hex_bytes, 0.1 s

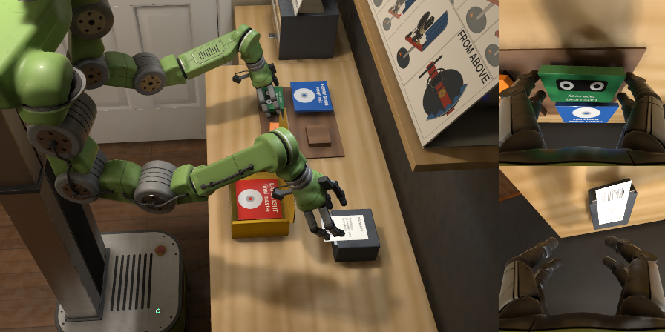R 202 1017 699, 57 82 -10, 18 0 98, 70, tips 18 -43 147, 18 42 147, -18 42 147, -18 -42 147. L 84 1210 1312, 36 93 1, -3 0 100, 123, tips 18 70 147, 18 -70 146, -18 -69 147, -18 69 146. Base. Camera 1249, 1 77 64, 100 -1 0

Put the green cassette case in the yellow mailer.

80080080080080080071E80080080080080080080080080080080080080780180080380C7FF060800800800800800800800800800800800800800800800
